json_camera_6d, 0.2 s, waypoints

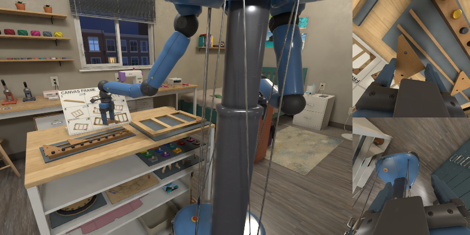R 476 3 1122, 1 95 31, 100 1 -5, 94. L -439 20 1202, 0 95 31, -23 30 -92, 71. Base. Camera 472, -1 -95 -31
{"right": {"position": [0.476, 0.003, 1.122], "rotation": [0.055, -0.310, 0.949, 0.998, 0.011, -0.055], "gripper": 0.094}, "left": {"position": [-0.439, 0.020, 1.202], "rotation": [0.973, 0.067, -0.220, -0.230, 0.303, -0.925], "gripper": 0.071}, "base": [0.000, 0.000, 0.000]}

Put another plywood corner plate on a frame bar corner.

{"right": {"position": [0.476, 0.003, 1.122], "rotation": [0.057, -0.311, 0.949, 0.998, 0.012, -0.056], "gripper": 0.094}, "left": {"position": [-0.439, 0.020, 1.202], "rotation": [0.973, 0.068, -0.220, -0.230, 0.303, -0.925], "gripper": 0.061}, "base": [0.000, 0.000, -0.072]}
